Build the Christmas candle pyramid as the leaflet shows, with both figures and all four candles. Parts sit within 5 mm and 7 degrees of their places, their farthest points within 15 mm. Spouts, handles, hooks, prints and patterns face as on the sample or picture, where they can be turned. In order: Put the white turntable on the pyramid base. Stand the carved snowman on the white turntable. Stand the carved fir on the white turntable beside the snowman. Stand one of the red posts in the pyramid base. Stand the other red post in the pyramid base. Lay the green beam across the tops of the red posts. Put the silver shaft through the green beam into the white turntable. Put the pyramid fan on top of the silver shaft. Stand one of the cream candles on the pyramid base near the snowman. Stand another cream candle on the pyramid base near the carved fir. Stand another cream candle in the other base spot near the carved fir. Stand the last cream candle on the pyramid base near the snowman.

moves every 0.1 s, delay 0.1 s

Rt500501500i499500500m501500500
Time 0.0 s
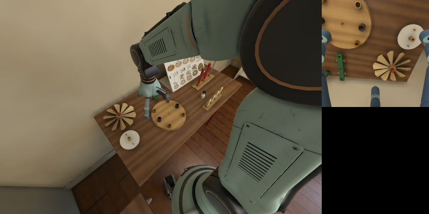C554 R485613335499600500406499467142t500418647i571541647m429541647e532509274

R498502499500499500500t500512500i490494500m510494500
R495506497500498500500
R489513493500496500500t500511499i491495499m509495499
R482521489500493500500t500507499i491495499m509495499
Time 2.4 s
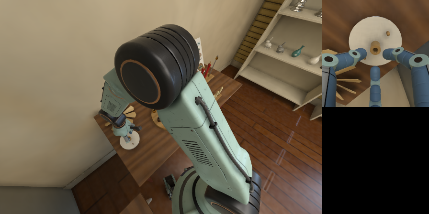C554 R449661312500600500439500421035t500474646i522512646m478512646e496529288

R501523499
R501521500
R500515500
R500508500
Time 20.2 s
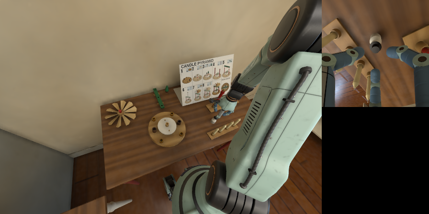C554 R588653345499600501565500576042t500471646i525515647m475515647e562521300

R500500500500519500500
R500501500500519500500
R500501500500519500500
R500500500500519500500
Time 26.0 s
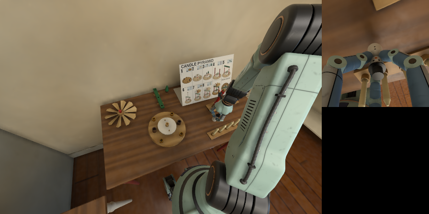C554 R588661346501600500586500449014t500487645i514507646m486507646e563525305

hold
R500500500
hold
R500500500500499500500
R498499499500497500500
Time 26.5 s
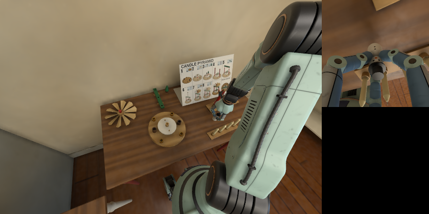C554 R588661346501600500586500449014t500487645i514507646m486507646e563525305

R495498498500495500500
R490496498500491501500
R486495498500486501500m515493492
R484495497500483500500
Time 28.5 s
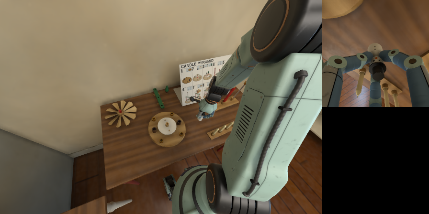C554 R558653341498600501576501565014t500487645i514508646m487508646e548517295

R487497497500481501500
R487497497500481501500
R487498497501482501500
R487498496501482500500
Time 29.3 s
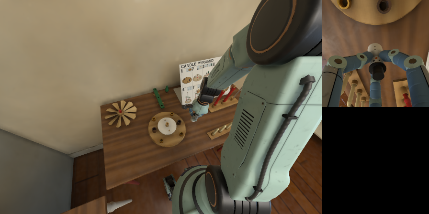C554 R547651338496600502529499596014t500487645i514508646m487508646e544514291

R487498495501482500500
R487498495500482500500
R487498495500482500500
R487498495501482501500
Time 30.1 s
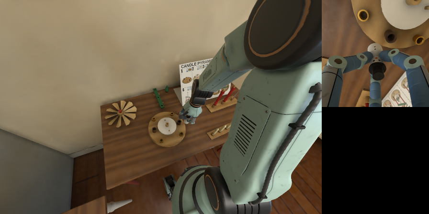C554 R535649334495600502474496596014t500487645i514508646m487508646e540513286

R487498495501482500500
R487498495501482501500
R486498494501482501500
R486498494501482500500
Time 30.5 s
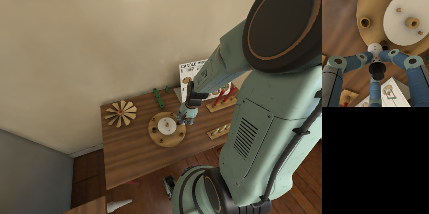C554 R530648331494600503448495585014t500487645i514508646m487508646e538512284

R486498494501482500500
R486499494501481500500
R485499494501481500500
R485498494502482501500
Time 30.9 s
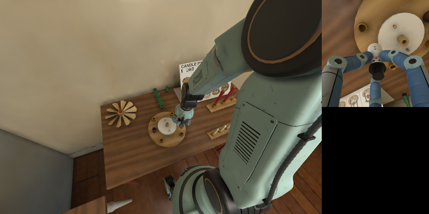C554 R523648328494600503426494567014t500487645i514508646m487508646e537511282

R485498493502482501500t500508497i486492492m516493491
R485498492501482500500
R484499493501482500500
R486499494501485500500
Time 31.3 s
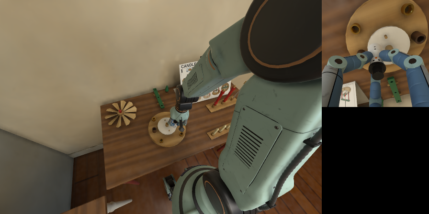C554 R515647325493600503409492541014t500487646i514507646m487508646e535510280

R488499495501487500500
R491500496500491500500
R495500498500495500500
R498500499
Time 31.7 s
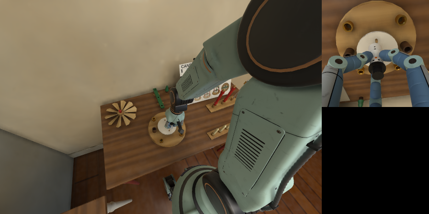C554 R512647323493600503404492528014t500487646i514507646m487508646e534510279

hold
hold
Rt500508496i485494492m515492491
R500501501
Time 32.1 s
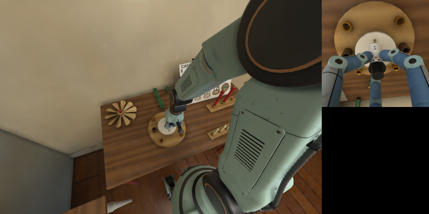C554 R511647323493600503404492527014t500487646i514507646m487508646e534510279

R499505501500501500500
R498510501499502500500
R498515501499502500500
R498518501
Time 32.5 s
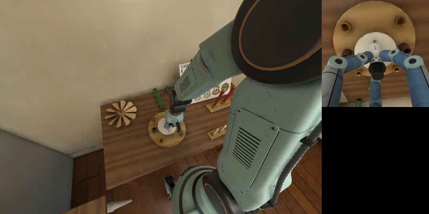C554 R511651324493600502405492529014t500487646i514508646m487508646e532512284

R499516501
R500510500
R500507500
R500505500
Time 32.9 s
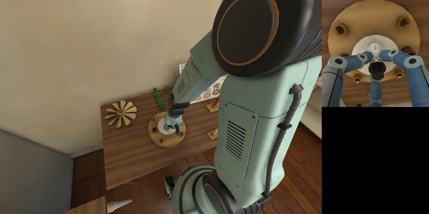C554 R510656324493600502405493530014t500487646i514508646m487508646e530515289

R500504501
R500504502
R499504502
R499504501
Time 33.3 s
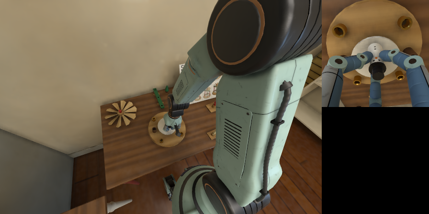C554 R510658324493600502405493530014t500487645i514508646m487508646e529516290

R499506501
R499508502
R499510503
R499509503
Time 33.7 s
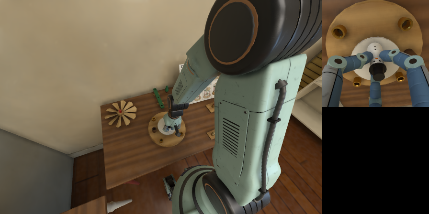C554 R510660324493600502405493530014t500487645i514508646m487508646e528517292

hold
Rt500510495i486492492m513492492
hold
R500505500
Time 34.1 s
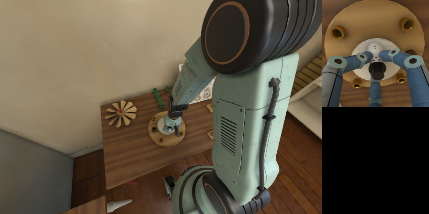C554 R510660325493600503405492530014t500487645i514508646m487508646e528517293

hold
R500504500
hold
R500504500499500499500
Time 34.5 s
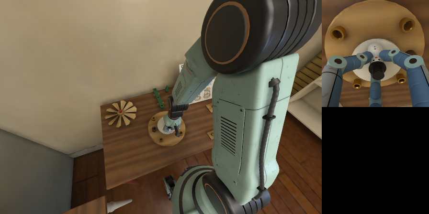C554 R510660325493600503405492530014t500487645i514508646m487508645e528517293

hold
hold
hold
hold
Ri485493492m513491493
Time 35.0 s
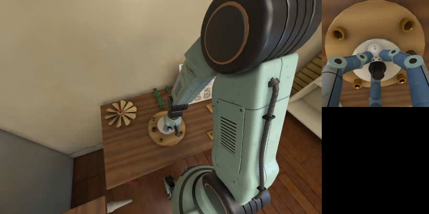C554 R510660325493600503405493530014t500487645i515508646m487508645e528518293

hold
hold
R500504499
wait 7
Ri484494492m512491493
hold
hold
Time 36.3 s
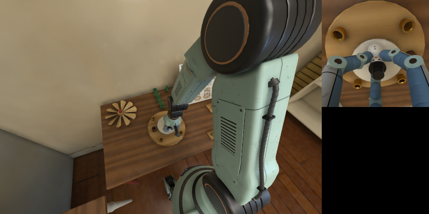C554 R510660325493600503405493530014t500487645i514508646m487508645e528518293

hold
hold
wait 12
Ri484494492m512490494
hold
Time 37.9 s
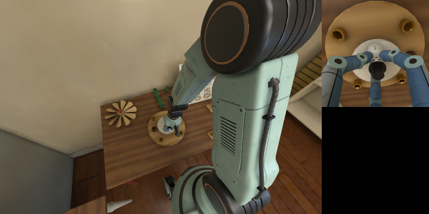C554 R510660325493600503405492530014t500487645i514508646m487508645e528518293

hold
hold
hold
hold
hold
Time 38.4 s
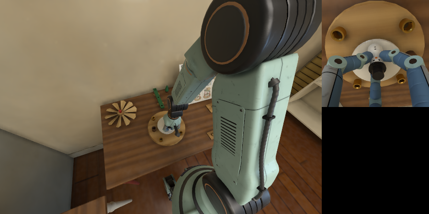C554 R510660325493600503405492529014t500487645i514508646m486508645e528518293

hold
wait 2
R501504498499501499500t500508496i487495493m510492495
R501504498498501499500t500503499i495498498m504497499
R501504497t500499500i501500500m499500500
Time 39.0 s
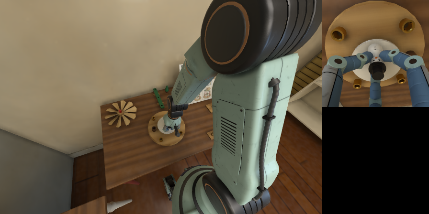C554 R510660325493600503405493530014t500487645i514508646m486508645e528518293

R501502497t500497500i503502500m498501500
R501498497t500495500i504502500m496502500
R501494498499501500500t500485500i511506500m489506500
R501486499500502500500t500487501i508505501m489507501
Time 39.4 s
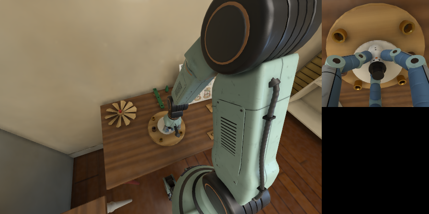C554 R511659324494600502405494530022t500483645i517510646m483510646e529517291

R500480501500503500500
R499478505500504499500m498501501
R498479511500505499500
R495481524500507499500i501500500m501499500
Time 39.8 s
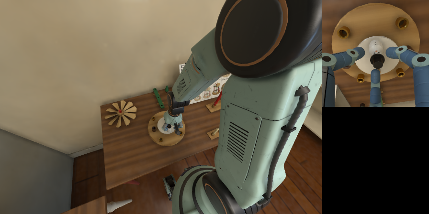C554 R510651325494600502407494535042t500471646i524514647m474515647e532513284

R492484537500509499500
R491491546500511499500
R491498551501512499500
R493504553502513499500
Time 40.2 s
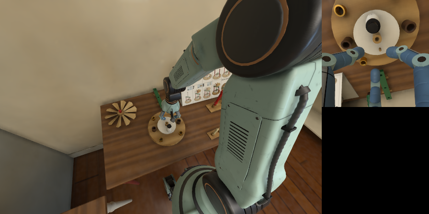C554 R507645342496600503413495549042t500471646i525514647m475515647e530516291

R495507553502514500500
R499507552502513500500
R504507553502513499500
R507507553502513499500
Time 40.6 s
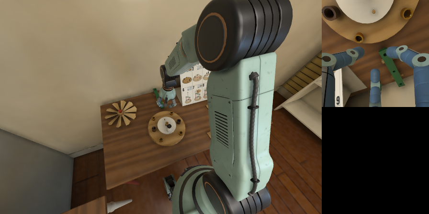C554 R506648366498600505424495565042t500471646i525514647m475515647e527526305

R508506552502513500500
R507505552502513500500
R505505553502513500500
R503504552502512499500
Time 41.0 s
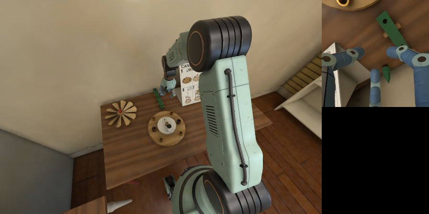C554 R509650389499600507439494579042t500471646i525514647m475515647e527539318

R503504551503511499500
R502504545503509500500
R501503537502507500500
R500502526
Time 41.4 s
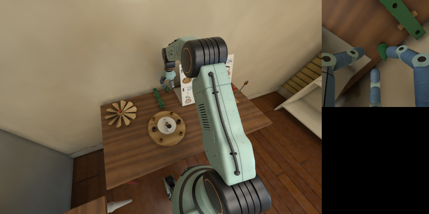C554 R510652410501600509452493587042t500471646i525514647m475515647e527554329

R500502515501501500500
R500501507
hold
R500500500
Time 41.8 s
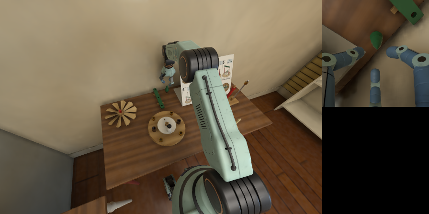C554 R510652416502600509454492588042t500471646i525514647m475515647e527558331

hold
R500501500
R498505500
R496512500501500500500
R496522500
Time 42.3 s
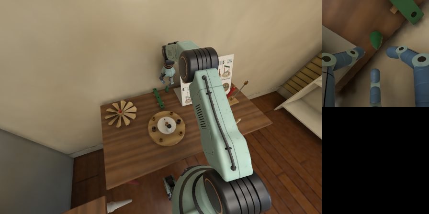C554 R510654416502600510454492588042t500471646i525514647m475515647e526559331

R497529500
R498530500
R499524500
R500517500
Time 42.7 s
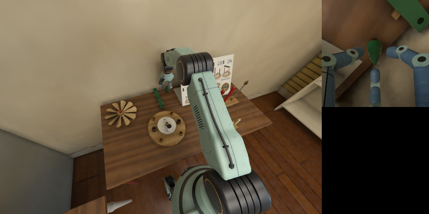C554 R509666416502599510454492588042t500471646i525514647m475515647e525566334

R500511499
hold
R500501500
hold
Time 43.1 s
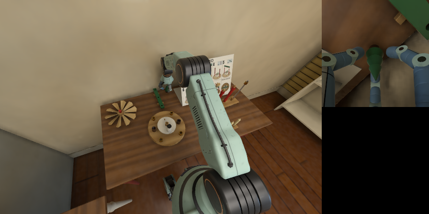C554 R509670416502599510454491588042t500471646i525514647m475515647e525567334

hold
R500501500t500505500i495497500m505497500
R500502500
Rm505497500
Rt500505500i495497500m505497500
Ri495497500m505497500
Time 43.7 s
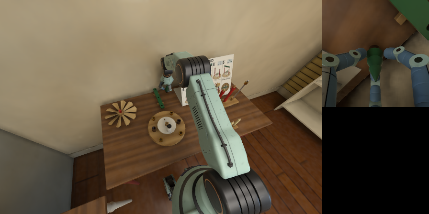C554 R509670416502599511454491588032t500476646i520512647m479512647e525567334

Rt500505500i495497500m505497500
Rt500505500i495497500m505497500
Rt500502499i496498498m505498498
Rt500506496i490495494m510494494
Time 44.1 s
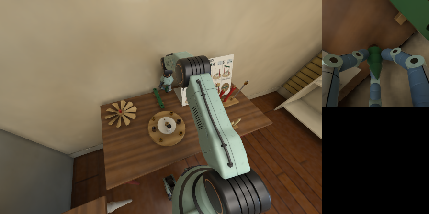C554 R509670416502599511454491588024t500480647i517510648m483510648e525567334

Rt500510495i485492491m515491491
Rt500511495i486492492m514492492
Ri487492493m513493493
R500497500
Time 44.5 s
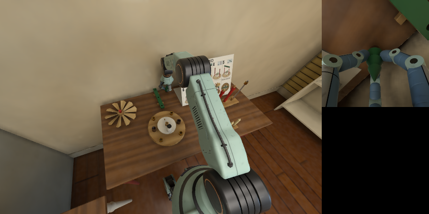C554 R509670416502599511454491588020t500481646i515509646m485508646e525567334

R500493500
R500486500
R500481500
R501484500
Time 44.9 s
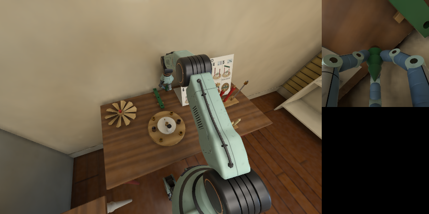C554 R509666416502599511454491588020t500481646i515509646m485509646e525564333

R501489500
R500494500
hold
hold
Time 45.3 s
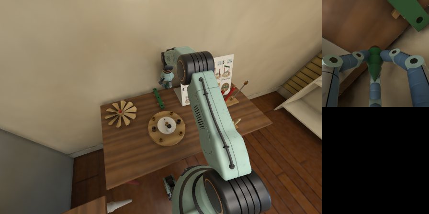C554 R509661416502599511454491588020t500481646i515509646m485509646e526562333

Ri488491493m512492493
R500500499500499500500
R500499494500498500500
R499497487500496500500
R497495475499492499500
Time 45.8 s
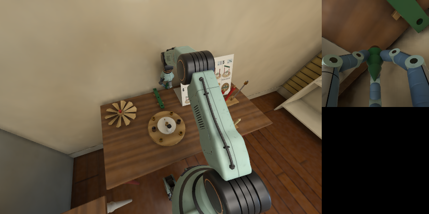C554 R509661414501599511452491587020t500481646i515508646m485508646e526559331

R497494463498489499500
R497493456498486499500
R496492452498483499500
R496492453498483499500
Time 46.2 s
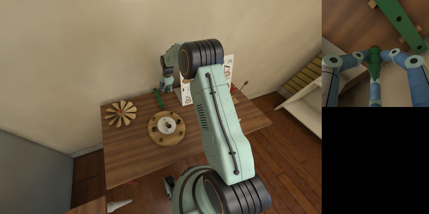C554 R507658395501600509434494575020t500481646i515508646m485508646e525544322

R497493455497483499500
R497493455497482499500
R497492455498482500500
R497492456498483500500
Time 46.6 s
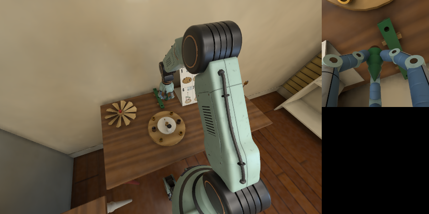C554 R506655377500600507418496557020t500481646i515508646m485508646e525532311

R497492454497483499500
R496492454497483499500t500511495i489490493
R496492454498484500500
R497493460498487500500
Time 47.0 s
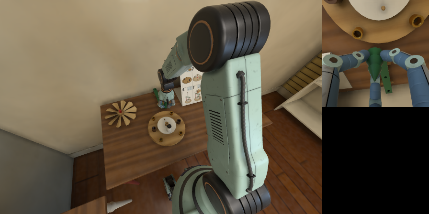C554 R504652357500600505406498534020t500481646i515508646m485508646e526522300

R498494467498490500500
R498497478499493500500
R499499487499496500500
R500500495
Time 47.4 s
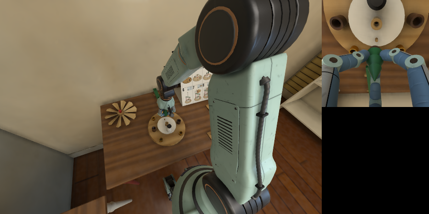C554 R503650344499600504402498521020t500481646i515508646m485508646e527518294

R500500498
hold
Rm511491494
R500501501
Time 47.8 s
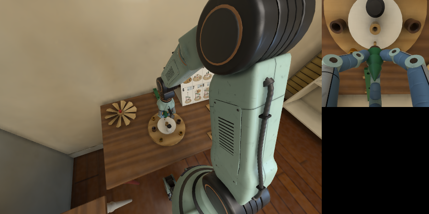C554 R503650343499600503402498520020t500481646i515508646m485508646e527518293

R500504502499500500500
R499508502
R499513502499500500500
R499516501
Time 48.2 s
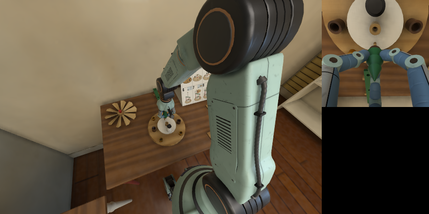C554 R503654344499600501402499520020t500481646i515508646m485508646e525520296

R500513501
R500508500
R500506500
R500505499
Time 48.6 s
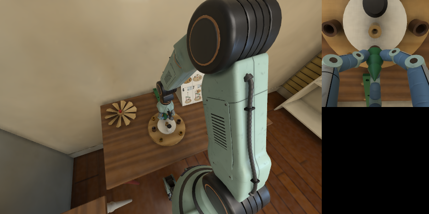C554 R503658344499600501402499520020t500481646i515508646m485508646e524523300

R500504499
R500504498
R500504498
R500505498500499500500
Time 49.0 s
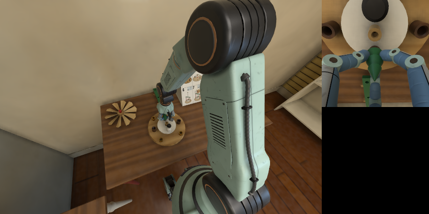C554 R503659343499600502402499520019t500481646i515508646m485508646e524523300

R500507498
R501509498499499500500
R501509498499499500500
R500509498
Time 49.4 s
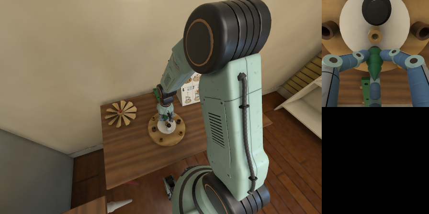C554 R503661344499600502402498519019t500481645i515508645m485508646e523524301

R500508498
Rt500510496i487493493m514493492
hold
hold
